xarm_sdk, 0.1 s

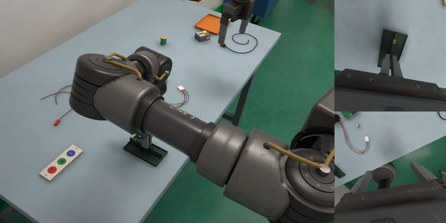R 569 -277 244, 0 0 -100, 0 -100 0, 110. L 521 151 44, 0 0 -100, 24 -97 0, 6. Base. Camera 40 608 794, 49 -55 -68, -70 -71 7
right.set_servo_cartesian([569.0, -277.3, 244.1, 180.0, 0.1, 0.0])
right.set_gripper_position(850)
left.set_servo_cartesian([521.0, 151.4, 44.1, -179.8, 0.1, 14.1])
left.set_gripper_position(50)
base.move(0.0, 0.0, 0.0)

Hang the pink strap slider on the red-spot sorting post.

right.set_servo_cartesian([568.8, -277.3, 244.2, 180.0, 0.1, 0.0])
left.set_servo_cartesian([526.7, 165.3, 58.9, -179.8, 0.1, 16.1])
left.set_gripper_position(55)
base.move(0.1, 0.0, 0.0)
